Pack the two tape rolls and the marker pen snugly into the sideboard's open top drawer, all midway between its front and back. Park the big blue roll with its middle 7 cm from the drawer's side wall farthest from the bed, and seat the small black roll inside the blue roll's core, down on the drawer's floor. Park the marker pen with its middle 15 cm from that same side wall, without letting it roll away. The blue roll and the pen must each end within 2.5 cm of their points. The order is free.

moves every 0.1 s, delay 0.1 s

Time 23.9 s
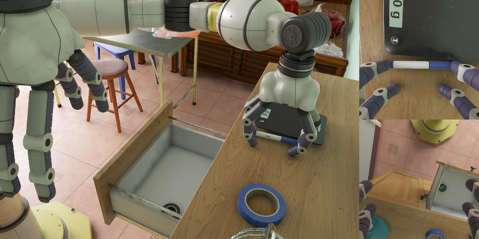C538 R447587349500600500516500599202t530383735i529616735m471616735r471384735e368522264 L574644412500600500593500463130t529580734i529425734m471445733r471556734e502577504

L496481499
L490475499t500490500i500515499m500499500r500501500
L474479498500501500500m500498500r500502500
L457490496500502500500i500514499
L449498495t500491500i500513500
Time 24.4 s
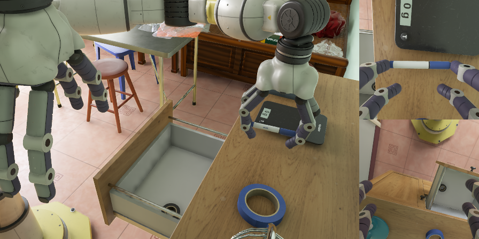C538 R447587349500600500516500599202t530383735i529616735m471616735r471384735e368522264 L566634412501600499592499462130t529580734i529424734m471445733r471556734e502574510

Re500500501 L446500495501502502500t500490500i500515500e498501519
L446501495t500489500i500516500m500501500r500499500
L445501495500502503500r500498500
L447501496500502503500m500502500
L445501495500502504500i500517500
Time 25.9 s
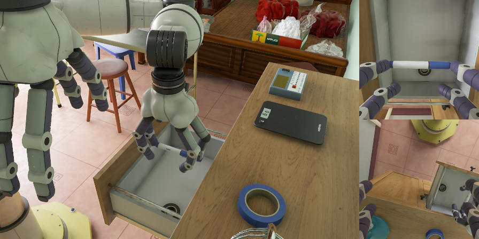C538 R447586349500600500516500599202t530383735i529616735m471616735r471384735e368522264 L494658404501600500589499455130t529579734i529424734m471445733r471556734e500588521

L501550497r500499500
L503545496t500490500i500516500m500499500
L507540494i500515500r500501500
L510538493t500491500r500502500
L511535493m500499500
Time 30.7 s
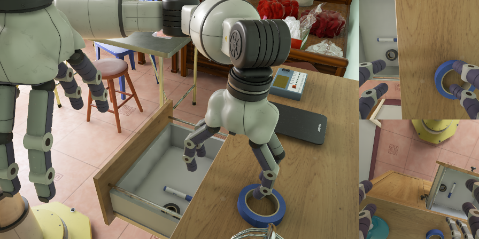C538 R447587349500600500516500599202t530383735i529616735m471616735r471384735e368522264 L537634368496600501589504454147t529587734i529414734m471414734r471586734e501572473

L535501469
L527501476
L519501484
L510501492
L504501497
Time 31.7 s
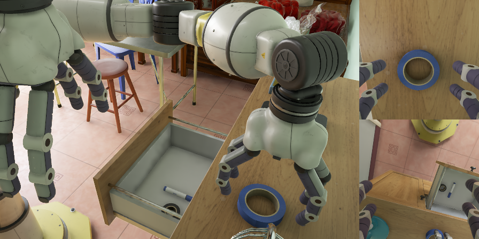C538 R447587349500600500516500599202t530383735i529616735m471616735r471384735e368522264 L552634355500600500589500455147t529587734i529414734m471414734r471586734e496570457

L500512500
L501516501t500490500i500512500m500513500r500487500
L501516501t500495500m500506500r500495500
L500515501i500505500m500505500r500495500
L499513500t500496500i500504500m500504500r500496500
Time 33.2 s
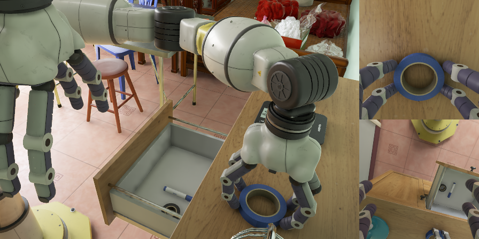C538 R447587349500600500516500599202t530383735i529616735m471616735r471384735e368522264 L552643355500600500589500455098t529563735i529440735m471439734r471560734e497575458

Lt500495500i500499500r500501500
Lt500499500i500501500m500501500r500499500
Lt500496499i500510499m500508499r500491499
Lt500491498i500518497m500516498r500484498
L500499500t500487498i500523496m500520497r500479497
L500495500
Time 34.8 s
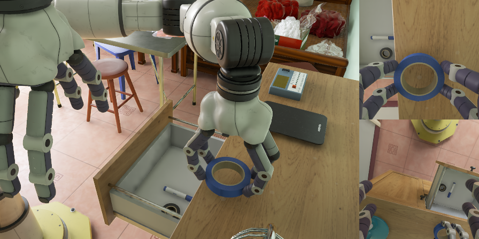C538 R447587349500600500516500599202t530383735i529616735m471616735r471384735e367522264 L529633371504600499589496455091t529558734i529442734m471441734r471559734e502573484

L457500530
L457501530
L458503529e499492528
Re501498501 L458510528e498487528
L461519525e498497524
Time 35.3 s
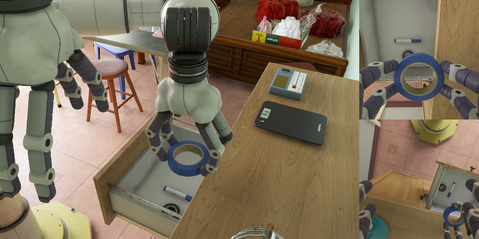C538 R447587349500600500516500599202t530383735i529616735m471616735r471384735e368522264 L505634387503600499589496455091t529558734i529442734m471441734r471559734e502574504

L472534515
L483547507
L491552500
L496553497
L497553495
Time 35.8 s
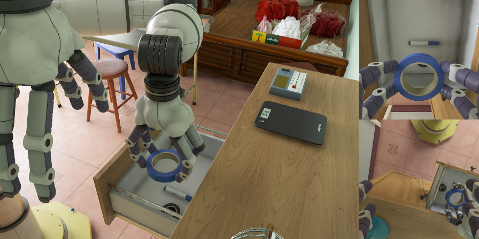C538 R447587349500600500516500599202t530383735i529616735m471616735r471384735e368522264 L491653394501600500589499455091t529558734i529442734m471441734r471559734e502580511

L498551495e499521498
L500546495
L505540493
L509535492e497525496
L510532492
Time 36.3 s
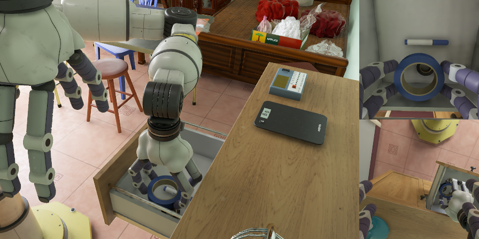C538 R447586349500600500516500599202t530383735i529616735m471616735r471384735e368522264 L492682391499600501589501455091t529558734i529442734m471441734r471559734e501595507

L509526493
L506517494
L504508497
hold
hold
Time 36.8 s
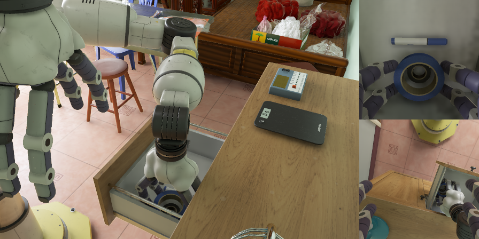C538 R447587349500600500516500599202t530383735i529616735m471616735r471384735e368522264 L495692388499600501589501455091t529558734i529442734m471441734r471559734e500600505

hold
L500504500
L499510500
L499512500
L500512500
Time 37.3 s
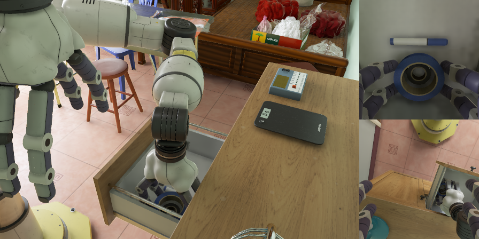C538 R447587349500600500516500599202t530383735i529616735m471616735r471384735e368522264 L495694388500600500589500455091t529558734i529442734m471441734r471559734e500601505

L500511500
L499510501
L499505501
hold
L500500500
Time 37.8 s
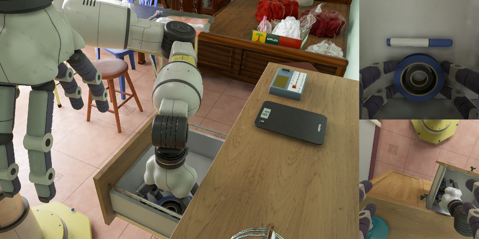C538 R447587349500600500516500599202t530383735i529616735m471616735r471384735e368522264 L495700388500600500589500455091t529558734i529442734m471441734r471559734e499604505

hold
Lt500491499i500515498m500513499r500485498
Lt500497500i500505500m500504500r500495500
Lt500501500i500499500m500499500r500501500
Lt500503500i500497500m500497500r500503500
Lt500504500i500496500m500496500r500504500
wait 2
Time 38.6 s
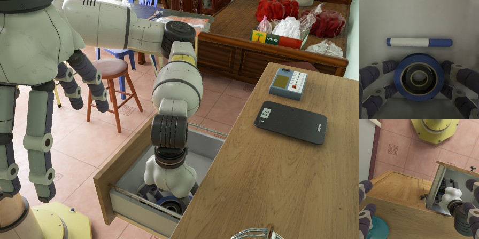C538 R447587349500600500516500599202t530383735i529616735m471616735r471384735e368522264 L495700388500600500589500455097t529561734i529439734m471438734r471562734e499604505

Lt500501500i500498500
L500499500t500501500r500501500
L500491500
L499481500
L496471503
L492464507
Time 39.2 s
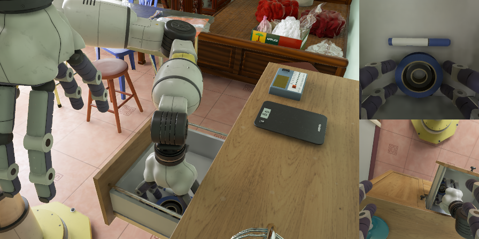C538 R447587349500600500516500599202t530383735i529616735m471616735r471384735e368522264 L495695388500600500589500455102t529564734i529436734m471437734r471563734e500602506

L490456509
L488452510
L493449508e503474505
L498448507e503472502
L502448505
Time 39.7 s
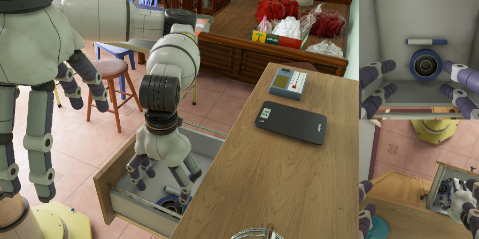C538 R447587349500600500516500599202t530383735i529616735m471616735r471384735e368523264 L490668393501600499589498455102t529564734i529436734m471436734r471564734e501588512

L502449505
L502452505
L503456504
L502468503
L502478502
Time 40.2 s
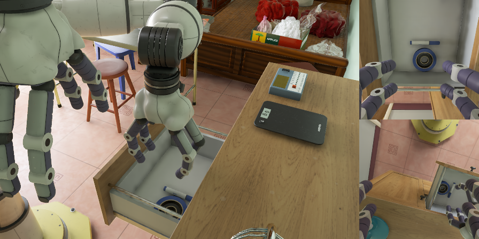C538 R447586349500600500516500599202t530383735i529616735m471616735r471384735e368523264 L491644396501600499589499455102t529564734i529436734m471436734r471564734e502579512

L501490501
hold
hold
hold
hold
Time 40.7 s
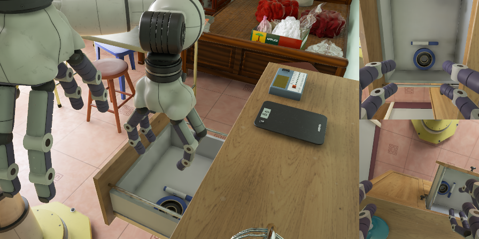C538 R447587349500600500516500599202t530383735i529616735m471616735r471384735e368523264 L491639396500600500589500455102t529564734i529436734m471436734r471564734e502577512

hold
hold
hold
hold
hold
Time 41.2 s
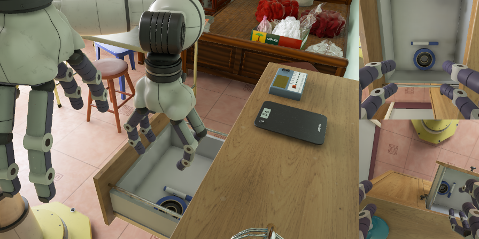C538 R447587349500600500516500599202t530383735i529616735m471616735r471384735e368523264 L491639396500600500589500455102t529564734i529436734m471436734r471564734e502576512

hold
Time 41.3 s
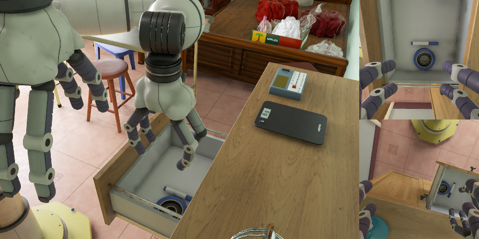C538 R447587349500600500516500599202t530383735i529616735m471616735r471384735e368523264 L491639396500600500589500455102t529564734i529436734m471436734r471564734e502576512

hold
hold
hold
hold
hold
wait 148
done
